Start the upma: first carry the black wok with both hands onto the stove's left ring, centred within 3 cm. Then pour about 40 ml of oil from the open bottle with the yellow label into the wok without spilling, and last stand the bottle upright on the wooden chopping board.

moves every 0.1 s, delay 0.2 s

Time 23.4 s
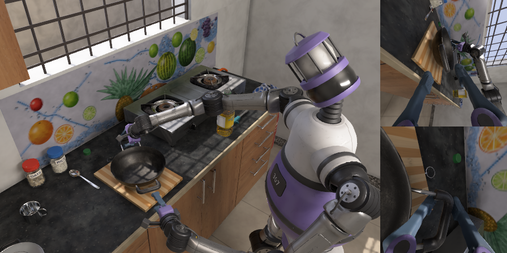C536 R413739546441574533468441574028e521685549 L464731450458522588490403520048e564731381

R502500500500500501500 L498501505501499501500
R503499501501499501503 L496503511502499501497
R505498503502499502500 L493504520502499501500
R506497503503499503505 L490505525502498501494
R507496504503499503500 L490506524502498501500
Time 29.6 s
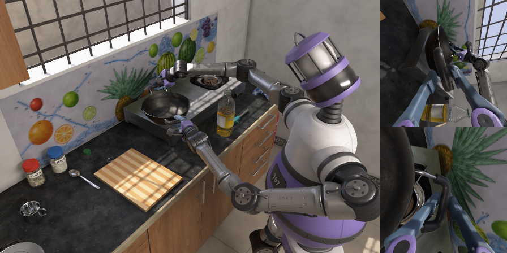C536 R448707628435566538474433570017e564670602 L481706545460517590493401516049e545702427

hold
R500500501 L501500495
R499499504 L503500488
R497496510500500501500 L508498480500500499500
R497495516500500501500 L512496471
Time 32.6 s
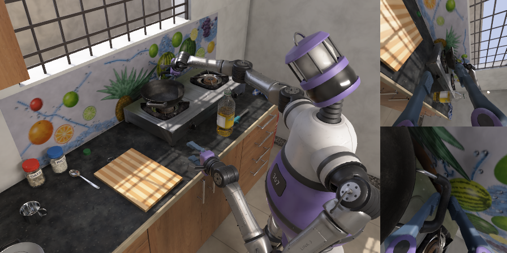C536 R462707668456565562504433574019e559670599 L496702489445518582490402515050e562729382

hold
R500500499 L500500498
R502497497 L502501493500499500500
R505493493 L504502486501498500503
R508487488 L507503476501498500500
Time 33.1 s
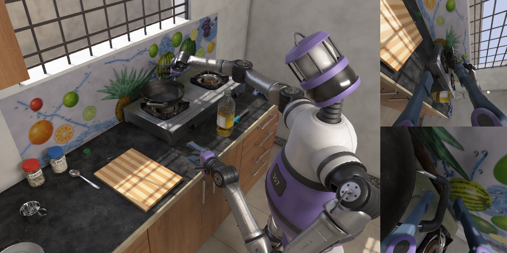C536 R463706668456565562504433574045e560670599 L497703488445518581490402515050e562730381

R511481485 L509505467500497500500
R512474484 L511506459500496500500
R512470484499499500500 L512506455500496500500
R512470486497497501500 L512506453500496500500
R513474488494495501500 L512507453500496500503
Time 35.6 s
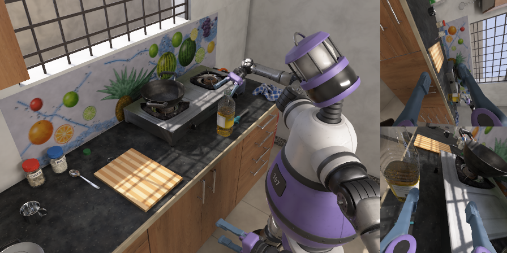C536 R542722628431547445434492575100e633690599 L520714405426518565487402512060e622692319

R521521468489490504500
R516517472490492503500
R510512480493495502500
R506506488496497502500
R503503494
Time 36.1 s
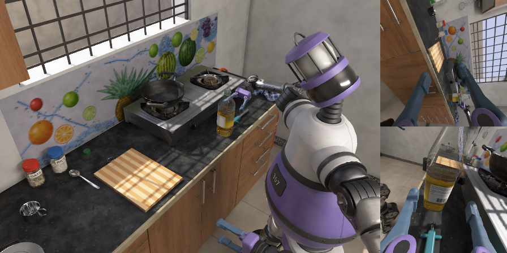C536 R553732613438529427424500565100e638698593 L520714405426518565487402512060e622692319

hold
hold
R496501495500499500500
R491502489500498500500
R486504484500497500500
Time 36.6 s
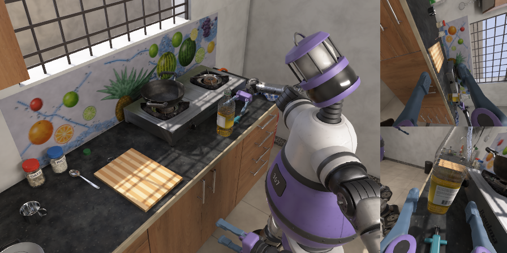C536 R553733610439528426423500563100e638699593 L520714405426518565487402512060e622692319

R484505481e497507498
R485506481500499500500e499507497
R487506482500500500497e499506498
R487506482e500506497
R487506484e499505498
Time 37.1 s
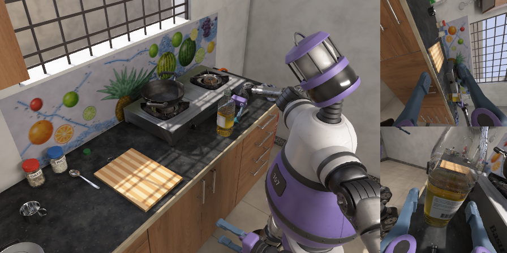C536 R545736600442527424421500561100e637702592 L520714405426518565487402512060e622692319

R490505488e498504499
R494503492
R498501496
R499500499
hold
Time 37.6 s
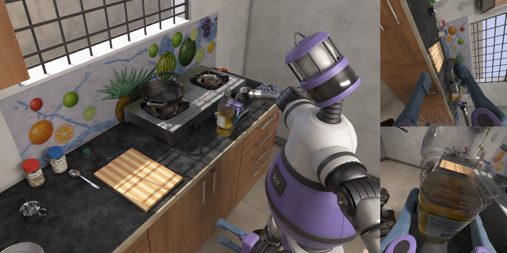C536 R541738594441528424421500561097e636704591 L520714405426518565487402512060e622692319

R500500500500500500475
hold
hold
hold
hold
hold
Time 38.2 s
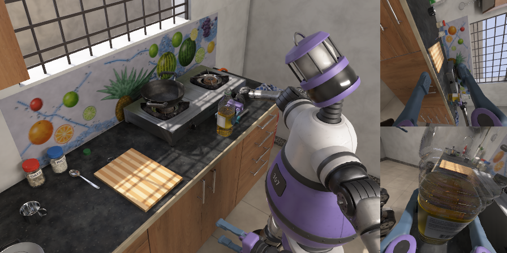C536 R541738594441527424421500561079e636704591 L520714405426518565487402512060e622692319

hold
hold
R500497500
R500493500500499499490
R498487500499500499500
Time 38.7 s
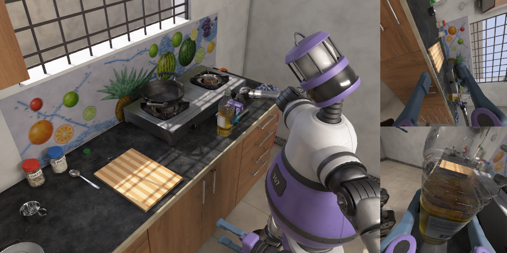C536 R541738594441528424421500561077e637704591 L520714405426518565487402512060e622692319

R496482499499501498500
R494479499498501496500
R491479498496501493496
R486482498494502490500
R483484498492502488500
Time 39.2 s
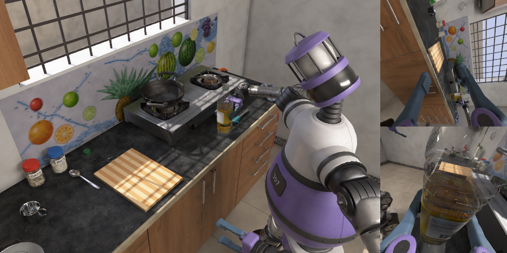C536 R538730594443529423422508562073e636699594 L520714405426518565487402512060e622692319

R482485497492502486500
R481486496492503485500e485487512
R481485496492503485495e483489511
R482484496491503485500e483486511
R482483497491503485500
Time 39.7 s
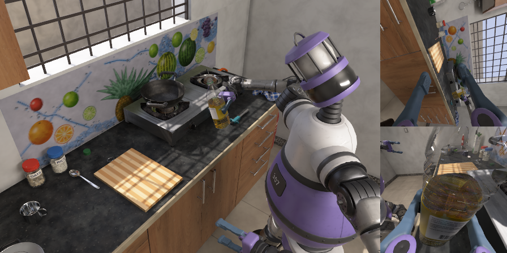C536 R528722592448532421431538561074e628691601 L520714405426518565487402512060e622692319

R482482496491503485500
R481481496491502486500
R481480496491502486500
R481480497491502485500
R481480497491502485500
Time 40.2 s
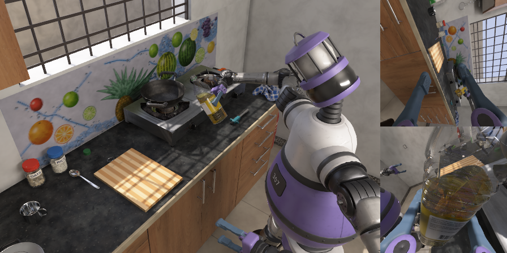C536 R517713590453532418449566555074e617682606 L520714405426518565487402512060e622692319

R481481497491502485500
R480482497491502485500
R480483498491502486500
R481485499491502487500
R483488499492502489500
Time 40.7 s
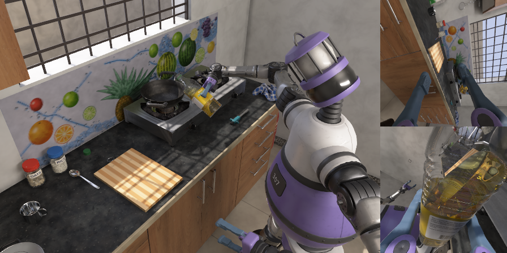C536 R506703588460530414474587542075e603675609 L520714405426518565487402512060e622692319

R486490499494502491500
R491493500496501494500
R494495500498500496500
R497497500499500498500
hold
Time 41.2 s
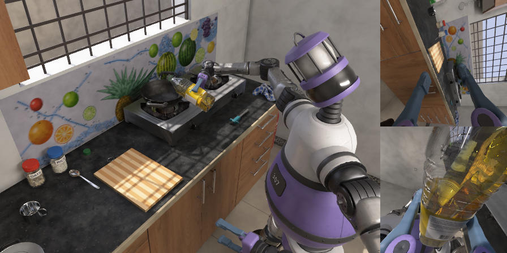C536 R499699588462527411489594534075e594672609 L520714405426518565487402512060e622692319

hold
hold
hold
hold
R501497500
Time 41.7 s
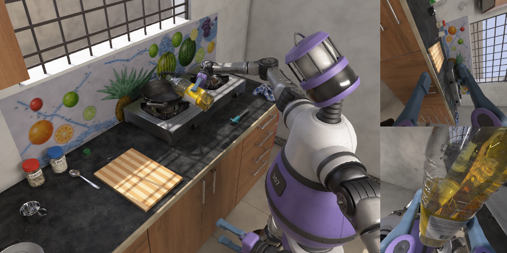C536 R499699588462527411489594533075e594672609 L520714405426518565487402512060e622692319

hold
R501498499
hold
hold
hold
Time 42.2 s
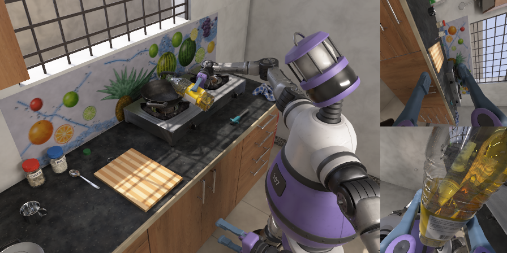C536 R499699588462527411489594533075e594672609 L520714405426518565487402512060e622692319

hold
hold
R501496499498500497500
R502494499496500494500
R502493499496500494500
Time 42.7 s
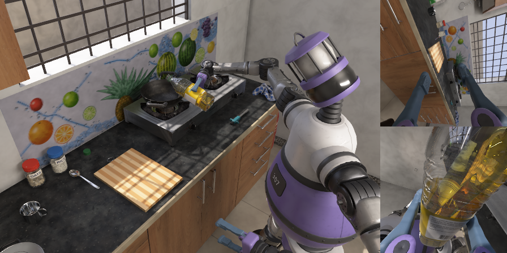C536 R499698588463526411491594532075e594672609 L520714405426518565487402512060e622692319

R502493499496500494500
R502493499496500494500
R501494499496500495500
R501494499497500495500
R501494499497500496500
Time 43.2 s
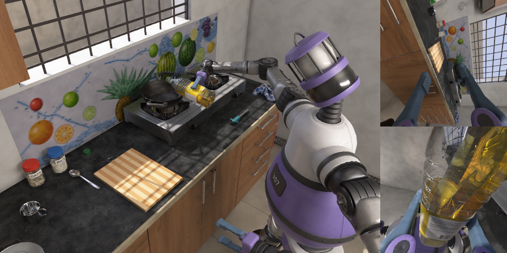C536 R500696587466523409502597524075e593671609 L520714405426518565487402512060e622692319

R501495499498500498500
R501497500499500498500
hold
R500498500
hold
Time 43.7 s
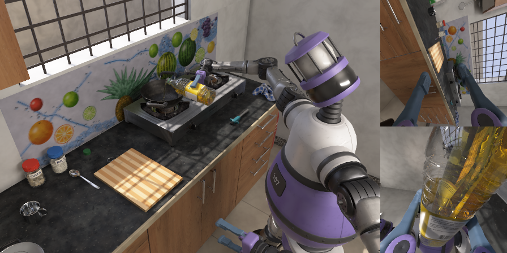C536 R500694587467522408507598521075e592671609 L520714405426518565487402512060e622692319

hold
hold
hold
R500500499502500502500
R500502500503500505500
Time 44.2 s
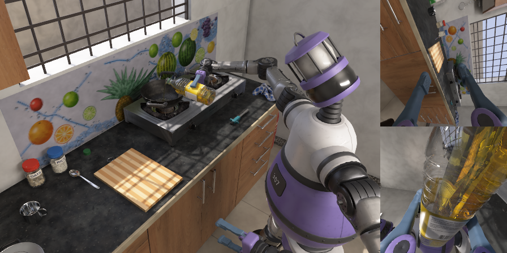C536 R500694587467522408507598521075e592671609 L520714405426518565487402512060e622692319

R500504501504500507500
R500506501506500507500
R499506501506500507500
R499504501505500507500
R500502500
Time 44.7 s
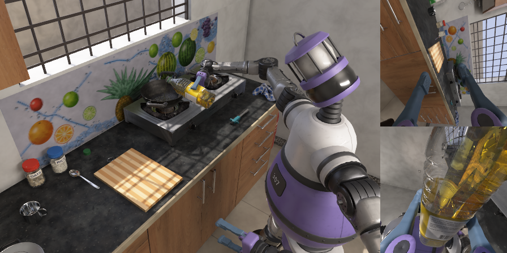C536 R499697588464526410495595529074e593671609 L520714405426518565487402512060e622692319

R500500500
hold
R500498500500500500500
hold
hold
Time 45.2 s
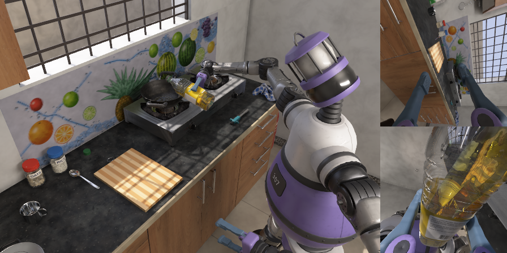C536 R499698588463527411492594532075e594671609 L520714405426518565486402512060e622692319

hold
hold
hold
hold
hold
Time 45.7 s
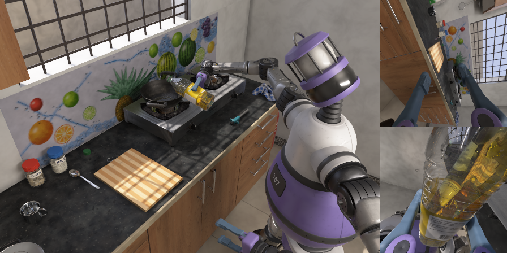C536 R499698588463527411492594532075e594671609 L520714405426518565487402512060e622692319

hold
hold
hold
hold
hold
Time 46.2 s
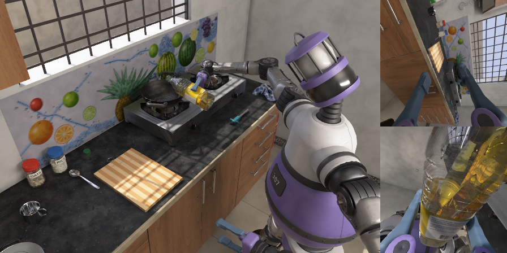C536 R499698588463527411492594532075e594671609 L520714405426518565487402512060e622692319

hold
hold
hold
hold
hold
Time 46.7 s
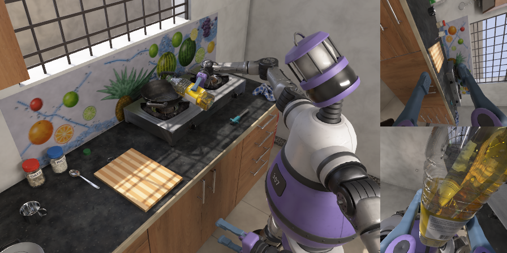C536 R499698588463527411492594532075e594671609 L520714405426518565487402512060e622692319

hold
hold
hold
hold
R498498493501501502500
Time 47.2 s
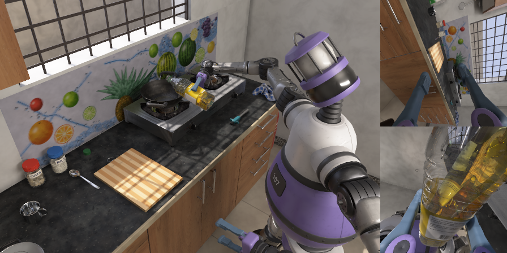C536 R499698588463527411492594532075e594671609 L520714405426518565487402512060e622692319

R495498485503501504500
R490499475506500507500e504504499
R485500466508500510500e501503500
R481500460509499512500e497501499
R480502457511498513500e491497500
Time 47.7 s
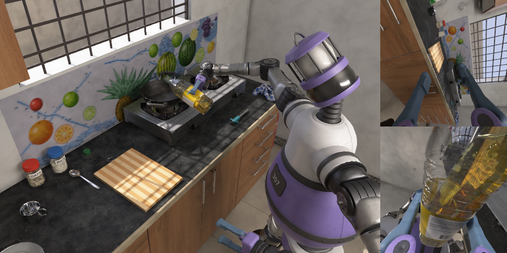C536 R494699577459529414482590539074e595672609 L520714405426518565486402512060e622692319

R478502456511498513500
R476504456511498513500
R475506457511498513500
R474508458511497513500
R473509460510497514500
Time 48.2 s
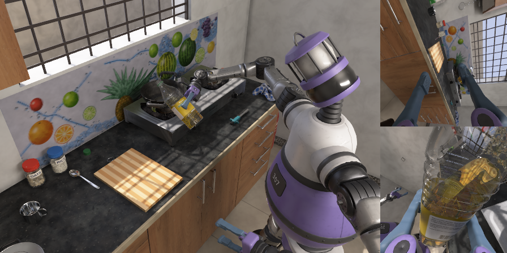C536 R482701553454536419459572555074e586669608 L520714405426518565486402512060e622692319

R473511461510497514500
R473512462510497515500
R473513463509496515500e463495486
R475516466508496515500e464500485
R476517468508496516500
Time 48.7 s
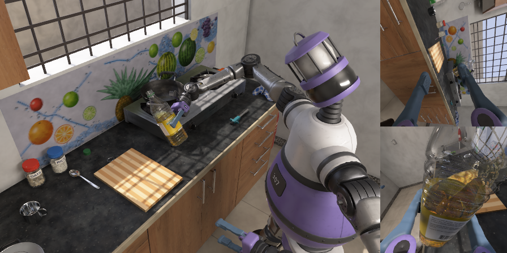C536 R467708531449537422437546563074e566665603 L520714405426518564486402512060e623693319

R477518469507496516500
R478518471506495516500
R480518473506495516500
R482518475505496515500
R486518479504496513500
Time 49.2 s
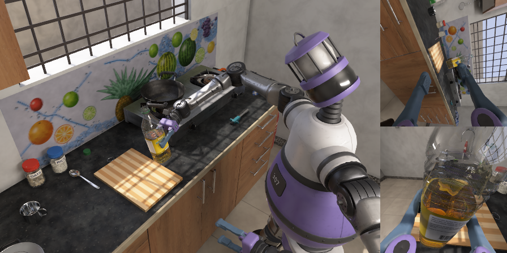C536 R454719514446530422422517560074e551675593 L520714405426518564486402512060e623692319

R490519484503497511500
R493518490502498507500
R497518495501499503500
R499514498500500502500
R500511499
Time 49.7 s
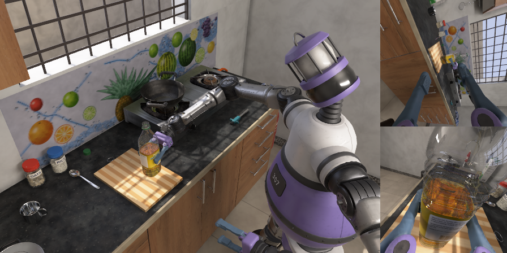C536 R449730506445524420418501557074e545688586 L520714405426518565486402512060e622692319

R501506500
R501503501
hold
hold
R500500500500500500526
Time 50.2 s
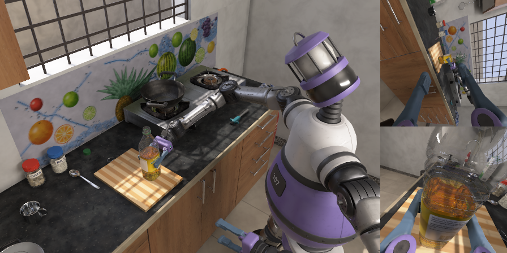C536 R449734506445523420418500557074e545691585 L520714405426518565487402512060e622692319

hold
hold
hold
hold
hold
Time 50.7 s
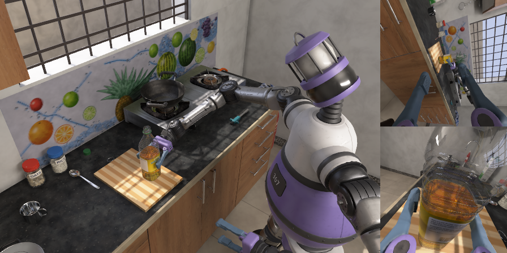C536 R449734506445523420418500557100e545691585 L520714405426518565487402512060e622692319

hold
R504499504
R508497510
R512495518
R516493524
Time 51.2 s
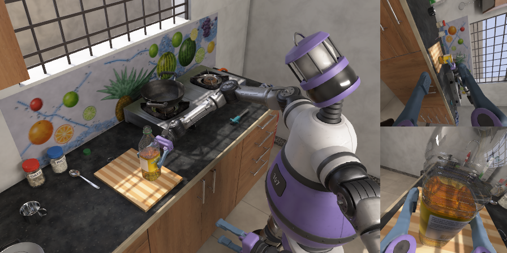C536 R451733509445523420418500557100e547690587 L520714405426518565487402512060e622692319

R521490530
R524487533e525480522
R524485534e528481521
R523484533e528485518
R518489525
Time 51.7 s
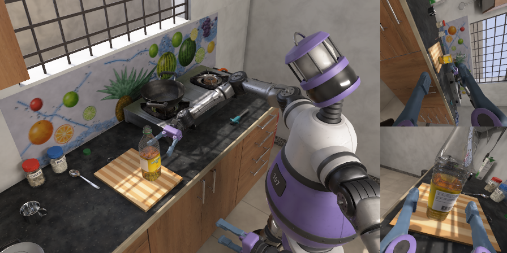C536 R462727525444523420418500557100e560683598 L520714405426518565487402512060e622692319

R512493516
R505497508
R501499503
hold
hold
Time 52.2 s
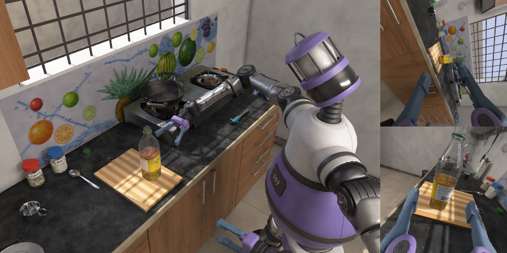C536 R468723533445523420418500557100e568679602 L520714405426518565487402512060e622692319

hold
hold
R499500500
hold
hold
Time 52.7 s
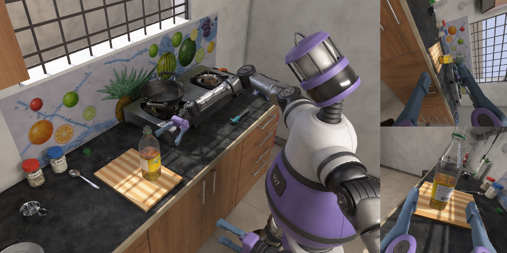C536 R468723533445523420418500557100e567679602 L520714405426518565487402512060e622692319

R500501500
hold
hold
hold
hold
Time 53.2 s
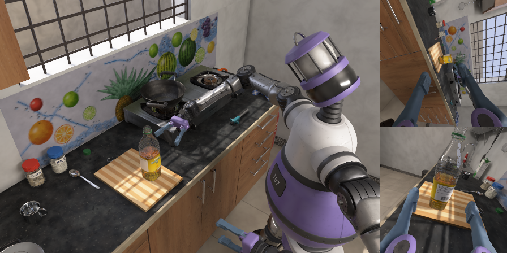C536 R468724533445523420418500557100e567679602 L520714405426518565487402512060e622692319

hold
hold
hold
hold
hold
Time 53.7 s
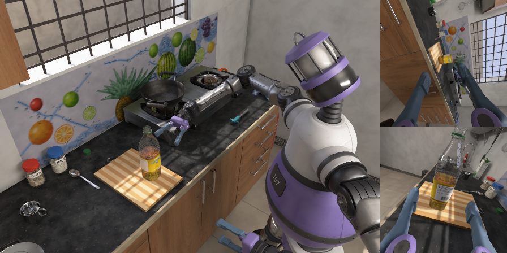C536 R468724533445523420418500557100e567679602 L520714405426518565487402512060e622692319

hold
hold
hold
hold
hold
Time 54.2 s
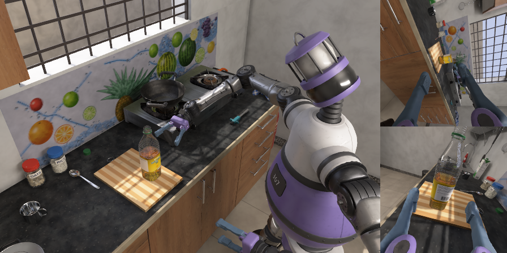C536 R468724533445523420418500557100e567679602 L520714405426518565487402512060e622692319

done
